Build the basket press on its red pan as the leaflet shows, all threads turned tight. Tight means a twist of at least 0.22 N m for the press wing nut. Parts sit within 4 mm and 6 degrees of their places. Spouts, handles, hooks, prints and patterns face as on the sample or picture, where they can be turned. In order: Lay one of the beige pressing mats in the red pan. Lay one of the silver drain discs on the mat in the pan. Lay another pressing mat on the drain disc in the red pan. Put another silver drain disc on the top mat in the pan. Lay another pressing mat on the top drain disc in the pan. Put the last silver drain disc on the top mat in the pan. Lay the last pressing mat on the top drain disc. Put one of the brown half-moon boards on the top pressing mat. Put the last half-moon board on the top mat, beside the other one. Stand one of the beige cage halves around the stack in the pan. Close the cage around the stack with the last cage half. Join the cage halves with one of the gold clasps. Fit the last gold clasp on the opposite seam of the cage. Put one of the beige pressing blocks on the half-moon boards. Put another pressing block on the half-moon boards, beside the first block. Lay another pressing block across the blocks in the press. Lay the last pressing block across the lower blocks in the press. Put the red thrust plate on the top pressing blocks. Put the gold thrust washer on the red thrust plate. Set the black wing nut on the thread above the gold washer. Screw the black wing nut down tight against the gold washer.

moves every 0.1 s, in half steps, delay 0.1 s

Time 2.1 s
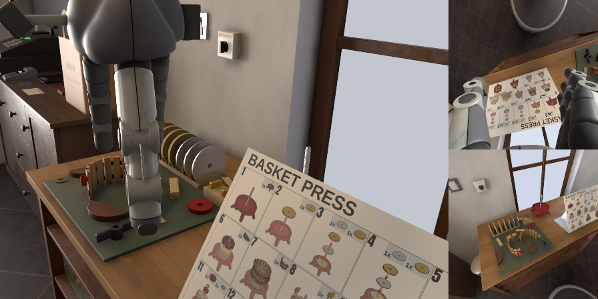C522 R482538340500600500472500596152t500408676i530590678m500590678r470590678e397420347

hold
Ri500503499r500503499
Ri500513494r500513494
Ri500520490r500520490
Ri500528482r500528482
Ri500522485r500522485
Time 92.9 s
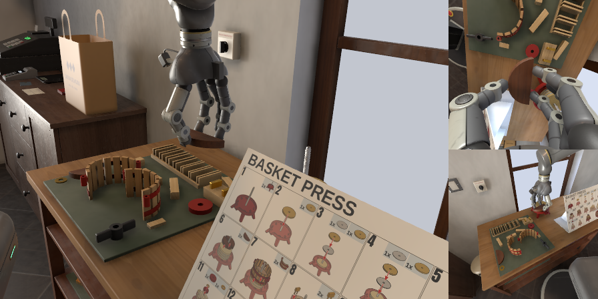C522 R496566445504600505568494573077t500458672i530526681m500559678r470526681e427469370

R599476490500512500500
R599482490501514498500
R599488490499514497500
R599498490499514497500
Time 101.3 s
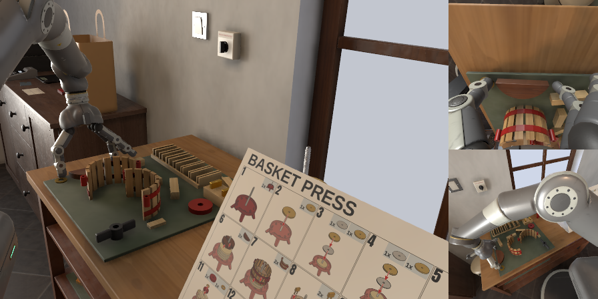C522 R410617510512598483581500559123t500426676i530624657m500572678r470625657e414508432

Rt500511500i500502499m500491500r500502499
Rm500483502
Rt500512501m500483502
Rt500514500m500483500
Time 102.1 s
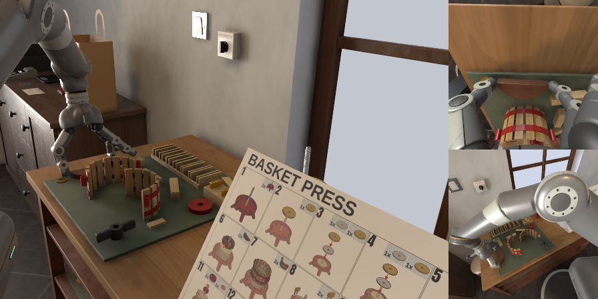C522 R410617510512598483581500559105t500434676i530626655m500562679r470625656e414508432

Rt500524499
Rt500525499
hold
hold
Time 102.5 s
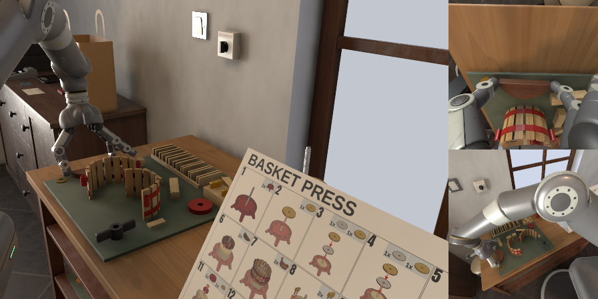C522 R410617510512598483581500559104t500440676i530626656m500567679r470625656e414508432

R503480499
R506458499500498500500
R517432497500496500500
R532418493500492500500
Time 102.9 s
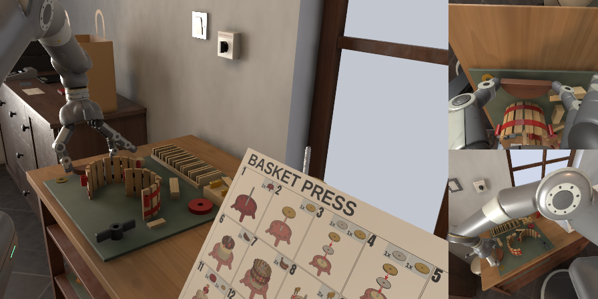C522 R411613510512598483581500559104t500442676i530626656m500570678r470625656e414506431

R553418490500488500500
R568426486498484499500
R581438485498480499500
R586448484500478500500
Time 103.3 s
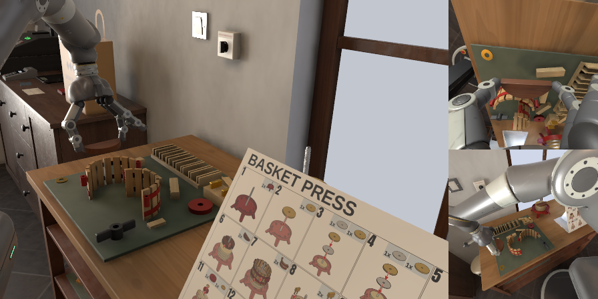C522 R422595508514598485575500566104t500442676i530626656m500570678r470625656e417498424

R591456480500478500500
R594464480498478499500
R597470479498478499500
R600474479498476499500
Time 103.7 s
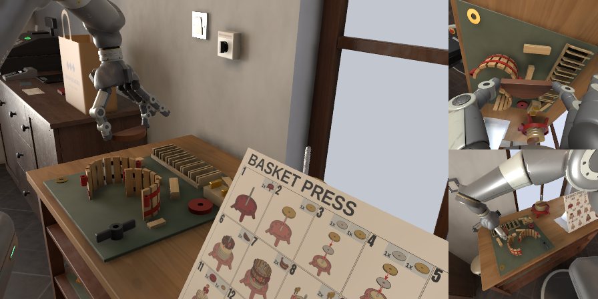C522 R442585504516598487562500578104t500442676i530626656m500570678r470625656e424493417

R599476476498476499500
R598480478500476500500
R598484478501476498500
R599486476501476498500
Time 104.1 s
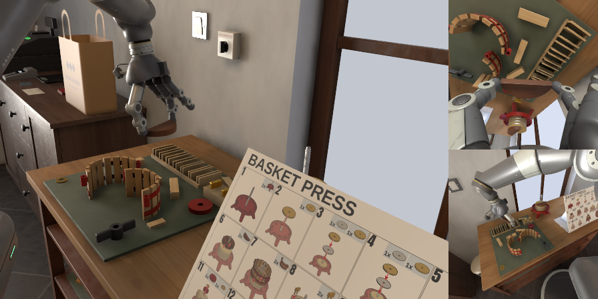C522 R464580499518598490546501589104t500442676i530626656m500570678r470625656e432490412

R600486474498476499500
R600490474498474499500
R600492474501474498500
R600492472501474498500
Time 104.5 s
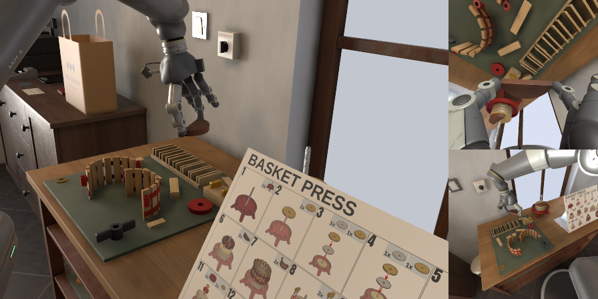C522 R487577494520598493528501596104t500442676i530626656m500570678r470625656e440491407

R599494469500474500500
R600498472500474500500
R599500469501474498500e549518478
R598500468501474498500
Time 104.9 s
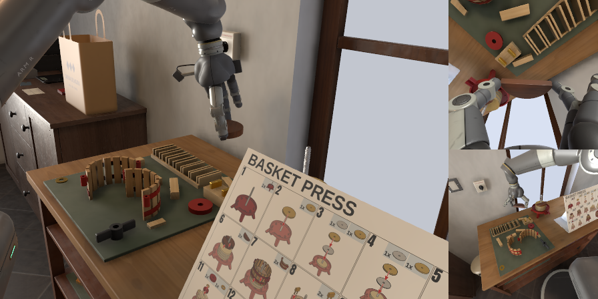C522 R509576487521598498507501600104t500442676i530626656m500570678r470625656e449493403

R597502465501474498500
R597504465501472498500
R597506462498470499500
R596506457498472499500
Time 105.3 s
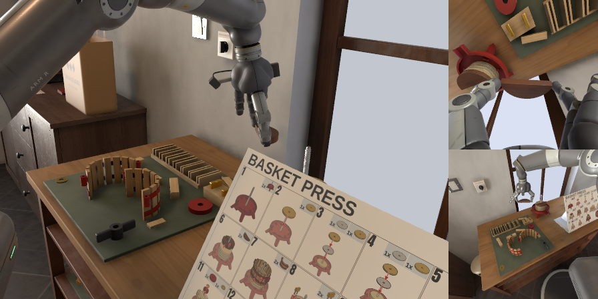C522 R531577480521598503486500599104t500442676i530626656m500570678r470625656e460498398

R593510453501472498500
R588512446501470498500
R578516437501468498500
R562520428500468500500
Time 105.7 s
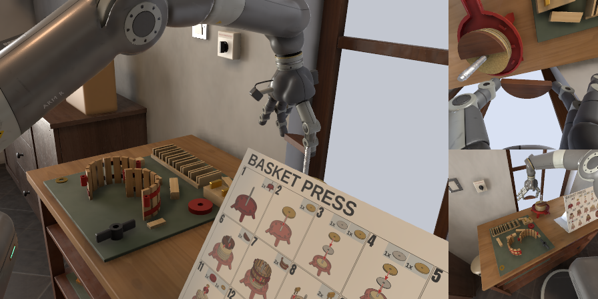C522 R552579469520598507463501593104t500442676i530626656m500570678r470625656e470505393

R525520422500474500500
R491518426501482498500
R471510446501490498500
R473508469
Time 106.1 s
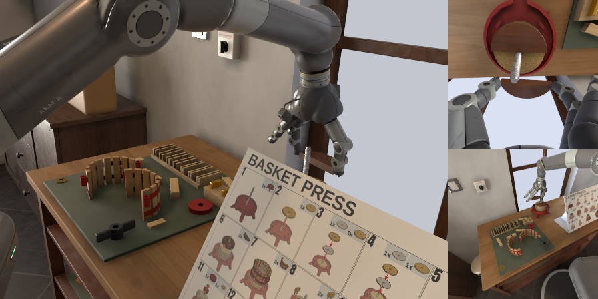C522 R559584453518598512445500584104t500442676i530626656m500570678r470625656e473501380

R484506489
hold
hold
R500500500499500502500
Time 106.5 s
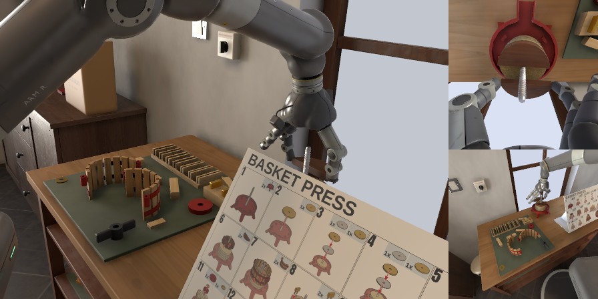C522 R555585449518598512444500583104t500442676i530626656m500570678r470625656e471497376

hold
hold
R497508493
R496516488
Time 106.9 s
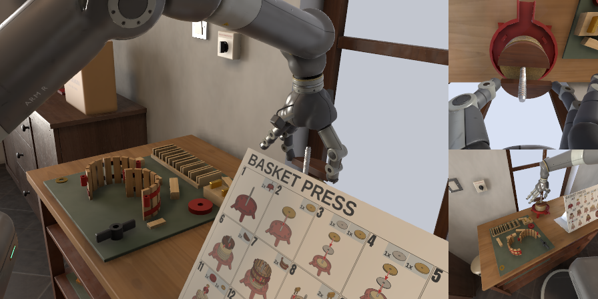C522 R555585449518598511444500583104t500442676i530626656m500570678r470625656e471497376

R496518485501498498500
R495518487
R497516491
R499512494
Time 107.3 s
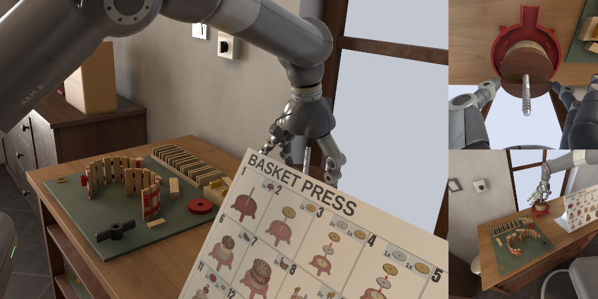C522 R554589446518598512443500582104t500442676i530626656m500570678r470625656e470496374

R499506497
hold
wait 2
Rt500497500m500487501r500501499
R498502499t500501500m500500501r500501500
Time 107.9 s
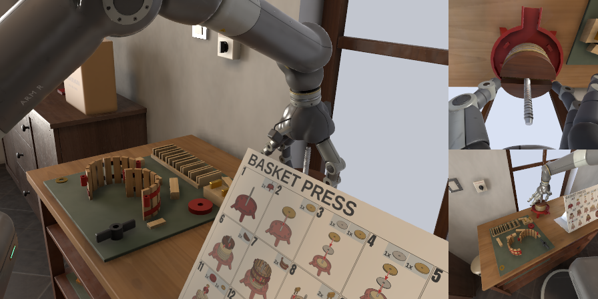C522 R554591445518598512443500582104t500442676i530626656m500570678r470625656e471496373

Rt500499500m500502500r500501500
R500498500t500500501m500504500r500501500
R500480500t500498500m500504500
R500464500t500497500
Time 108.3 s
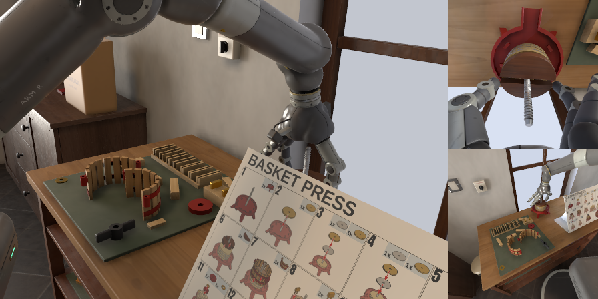C522 R554591445518598512443500582109t500440676i530626656m500572679r470625656e471496373

R500460500t500491500m500501500r500501500
R500466500t500490500i500499501m500498500
R500480500t500491500m500496500r500499501
R500492500m500497499
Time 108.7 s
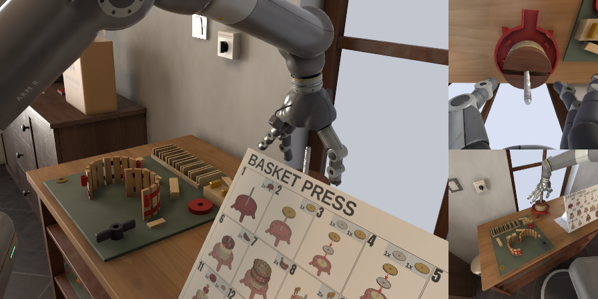C522 R554583445518598512443500582117t500433676i530626656m500574679r470626656e469494373

Rt500497499
hold
R498500499500502500500t500504500m500497500
R491492503499510502500t500512500m500488500
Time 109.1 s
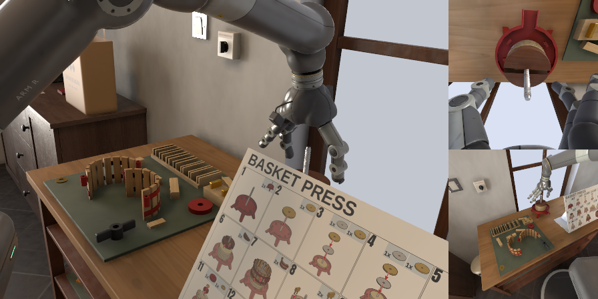C522 R554582445518598512443500582119t500428676i530625656m500570678r470623659e469494373

R478484507501520503500m500487500
R465486512499534504500m500488500
R454492514501544506500t500505500m500488500
R450496516501550506500t500504500m500488500
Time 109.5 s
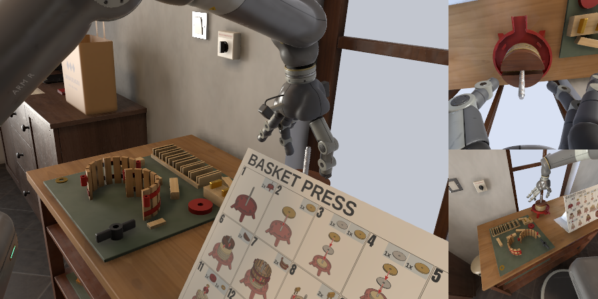C522 R549580447518598509457499590097t500438676i530625656m500558678r470623659e465492375

R445496516503552507500t500505500m500488500e477484516
R445500516503552507500t500508500m500488500
R448502515503552507500t500509500m500488500
R447502517503552507500t500509500m500488500
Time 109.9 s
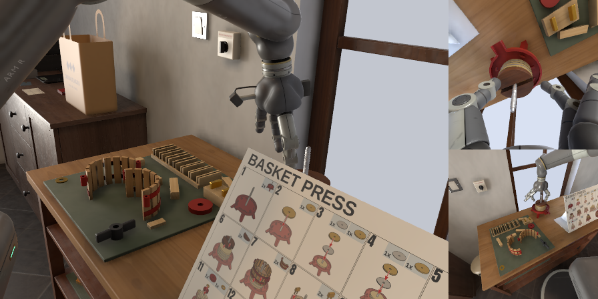C522 R537579450516599504496497600079t500443676i530625656m500545678r470623659e459487379

R447504517505550506500t500511500m500488500
R448504515507550505500t500512500m500488500
R448504515507552505500t500512500m500489500
R447504517505552503500t500512500m500495500
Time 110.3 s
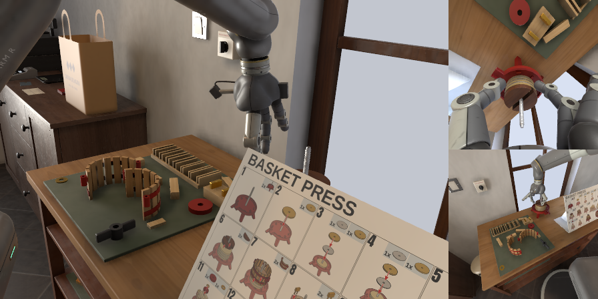C522 R526580454513599502536493593053t500454676i530625656m500531678r470623659e453484381

R447506514505552503500t500512500m500496500
R448504515508552503500t500512500
R448504515508552503500t500503499i500499501m500496499
R447506514506550502500t500510497i500497503m500482494r500499501
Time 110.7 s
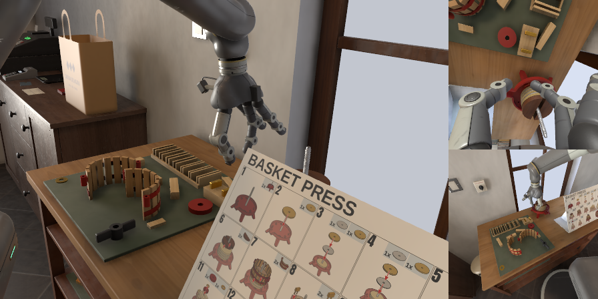C522 R514581457512599502570490571034t500467676i530625656m500524678r470623659e447481383

R447508514506550499500t500503500i500499500m500499500r500502498
R448506515506552499500t500512497i500498502m500487495r500499500
R447506517507552500500t500500501i500502498m500509503r500502498
R447506517507552497500t500501501r500504496
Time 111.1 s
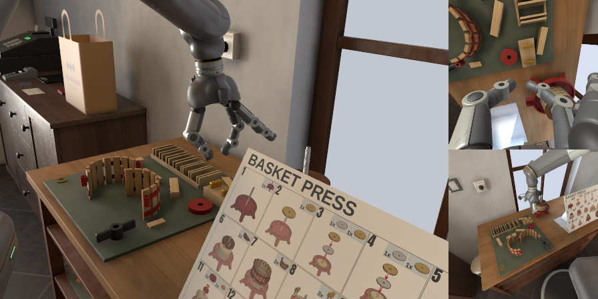C522 R502583461513599502592488537019t500474675i530623658m500516676r470622660e439478385

R448506515505552496500r500503497
R447506514507552497500i500502498r500505496
R448508515505552496500
R448508515505550496500
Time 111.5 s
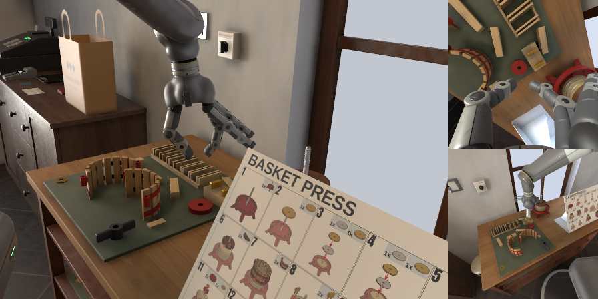C522 R490584464515599501599485497024t500475676i530623659m500523678r470620661e432476386

R447508517505550493500r500504496
R445508516505552493500
R445506516503552495500
R447508517502552494500r500504496
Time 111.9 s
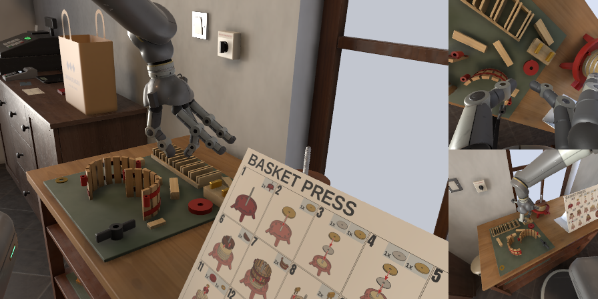C522 R478586468520598498589481458025t500475676i530623659m500523678r470622659e426475390

R450508516502552494500
R447508517502552494500
R448508515500552493500
R449510518498552492500
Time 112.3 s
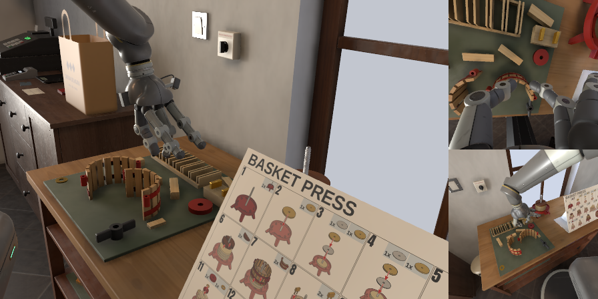C522 R466588471522597491563479426025t500475676i530623659m500523678r470622660e421476395

R449510518499552494500
R451510515499548494500
R457508514499544494500
R466506511498534496500
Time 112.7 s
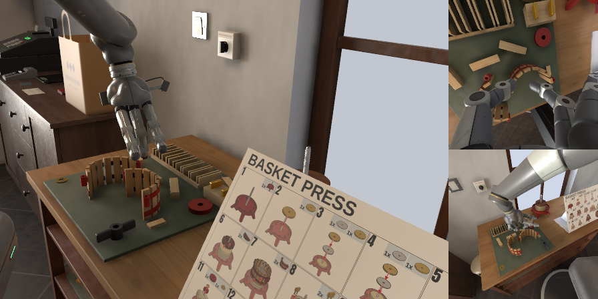C522 R455590475522596481529475407025t500475676i530623659m500523678r470622660e417479402

R478504507498522499500
R491502503498510499500
hold
R500500500500500500500
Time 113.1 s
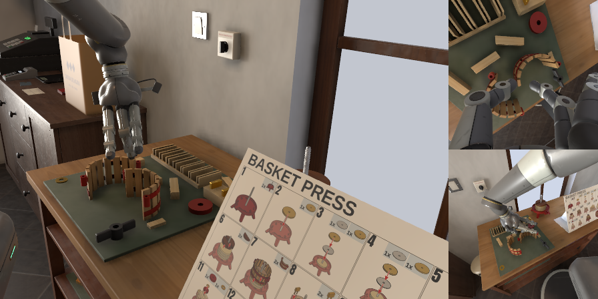C522 R450591477520595476510474404025t500475676i530623659m500523678r470622660e415482407

hold
R501502498
R501512498
R501526498
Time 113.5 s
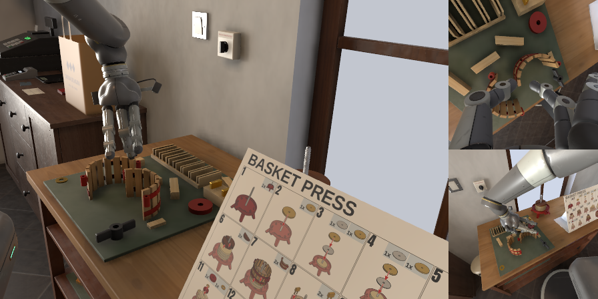C522 R450591477520595476510474404025t500475676i530623659m500523678r470622660e415482407

R500538500502500501500e512508511
R500542500
R501534498
R500524500
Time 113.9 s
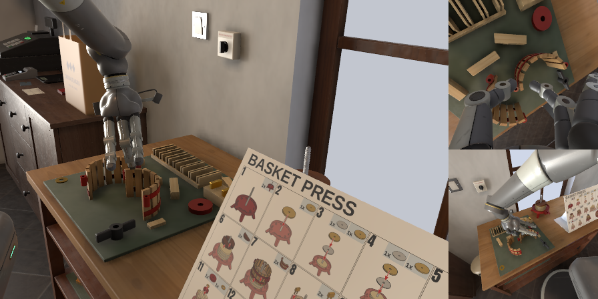C522 R450598477519595477510474404025t500475676i530623659m500523678r470622660e417484409

R500512500
hold
hold
hold
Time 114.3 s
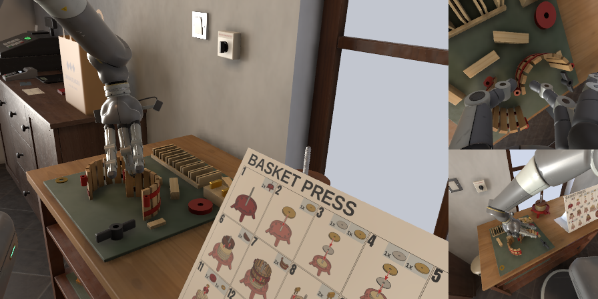C522 R450602476519595477510474404025t500475676i530623659m500523678r470622660e417485410

Rt500504500i500502498m500496500r500503497
Rt500505500
Rt500505500m500495500
Rt500505500m500495500
Rt500505500m500495500
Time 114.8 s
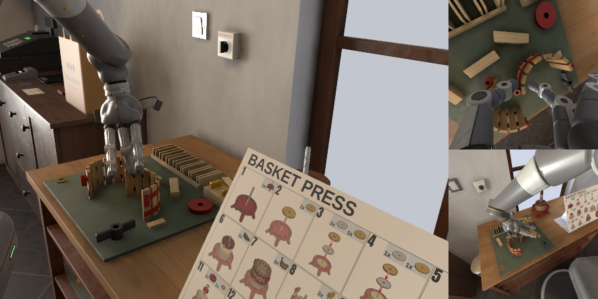C522 R450602476519595477510474404017t500479676i530622659m500519678r470621660e417485410

Rt500505500m500495500
Rt500505500m500495500
Rt500505500m500495500
Rt500505500m500495500
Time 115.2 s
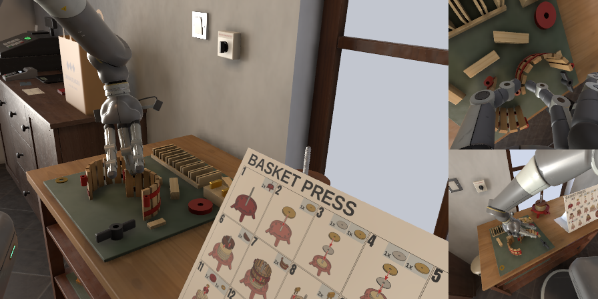C522 R450602476519595477510474404007t500484676i530622659m500514678r470621660e417485410

Rt500504498i500502498m500494497
Rt500512494i500499501m500481490r500500499
Rt500519489i500496504m500469482r500497503
Rt500522489i500492506m500467481r500494505
Ri500491507m500467481r500493505
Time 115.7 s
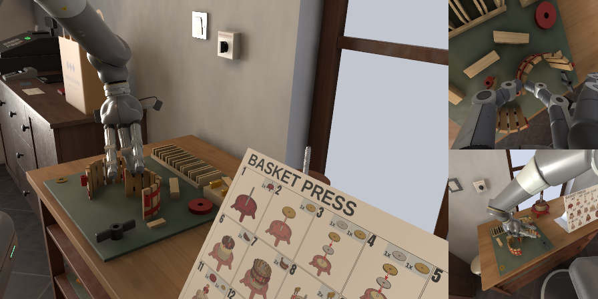C522 R450602476519595477510475404001t500487675i530620661m500511677r470618663e417485410

Ri500492506r500493505
Ri500492505r500494504
Ri500494504r500494504
R501496498i500495503r500494504
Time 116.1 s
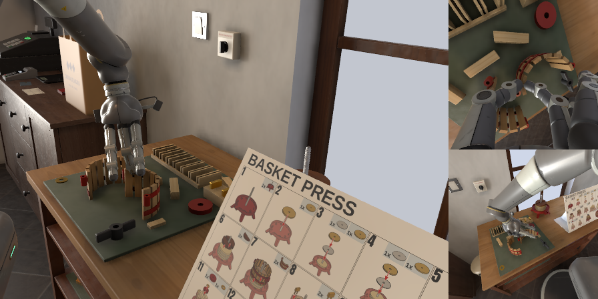C522 R450602476519595477510475404000t500487675i530610669m500511677r470611668e417485410

R504480498i500494504r500494504
R511460498
R532442496
R556432493498500499500i500499500r500500499
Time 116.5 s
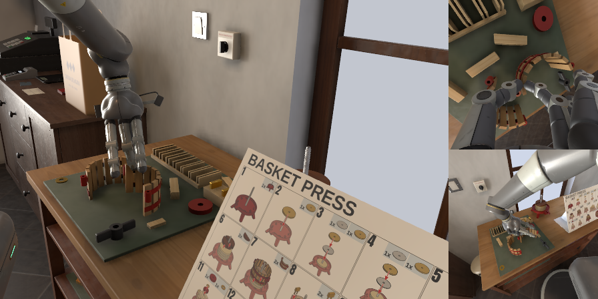C522 R451597476519595477510475404000t500487675i530603673m500511677r470604672e417483408

R572428491499498497500
R576430489r500499500
R578432488498498499500i500498501r500495502
R580436490497498498500i500496502r500493503
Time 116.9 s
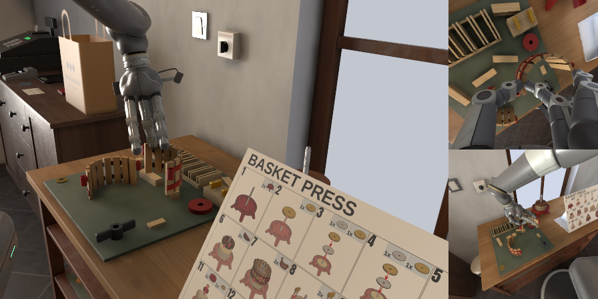C522 R465582474520595477511475404000t500487675i530602673m500511677r470603672e420480403

R581440488497498498500
R584440487r500495502
R586442489499498497500i500498501
R586446489
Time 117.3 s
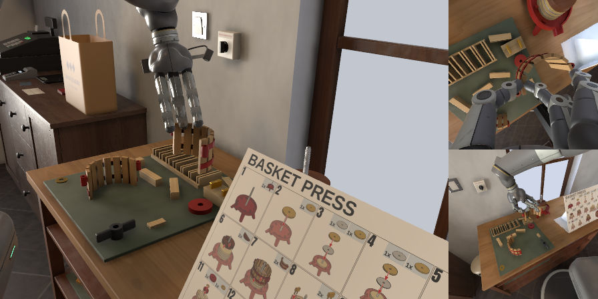C522 R484568472521595476512473404000t500487675i530599675m500511677r470597675e425481403

R588448488499498497500
R591452488498498496500
R592456486497498498500
R593460489498498499500
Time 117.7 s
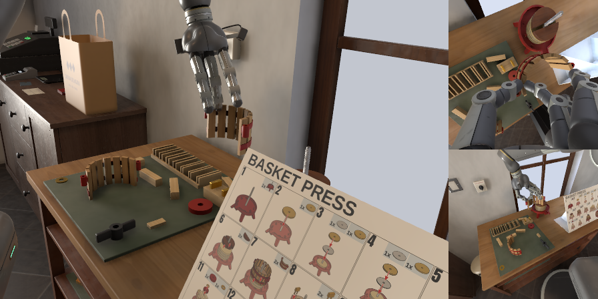C522 R504556469523594476513473405000t500487675i530597676m500511677r470595676e432485404

R597466487499498497500
R598474485499496497500
R600486486498496496500
R601504487
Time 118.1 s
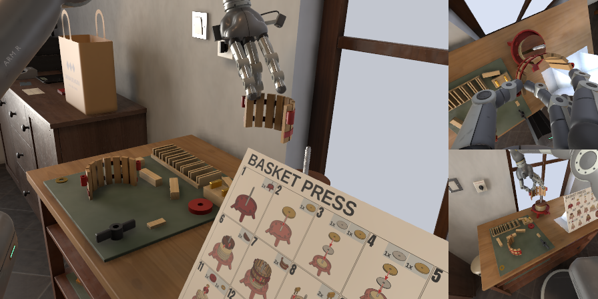C522 R525548466524594476515472405000t500487675i530597676m500511677r470595676e444495409

R593532489499498497500
R577556490499498497500
R552572495
R530578499
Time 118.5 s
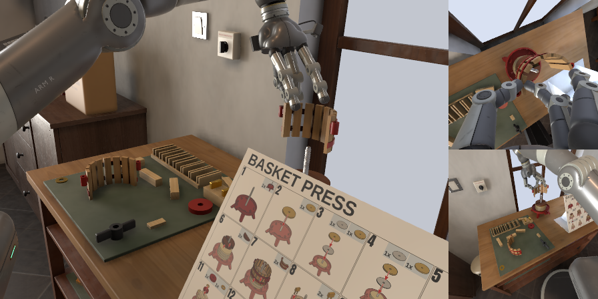C522 R545555463525593475516470406000t500487675i530597676m500511677r470595676e458511413

R513562499
R504540501
R499518502
hold
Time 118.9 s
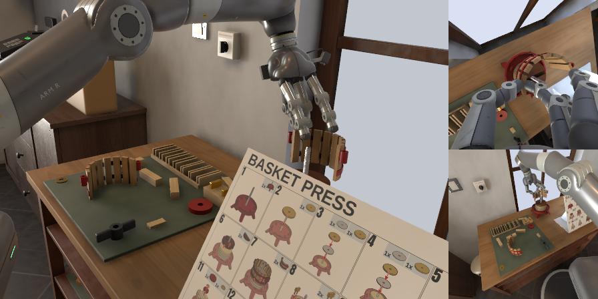C522 R550569463526593475516470406000t500487675i530597676m500511677r470595676e460513413

hold
R500498500
R500502500501500498500
R498516499
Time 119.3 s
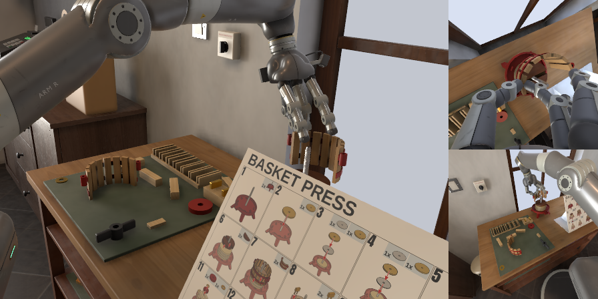C522 R550570463526593475516470406000t500487675i530597676m500511677r470595676e459512413

R497530498503500499500
R497544498504500501500e499482484
R496546495506502499500e503482485
R496542495
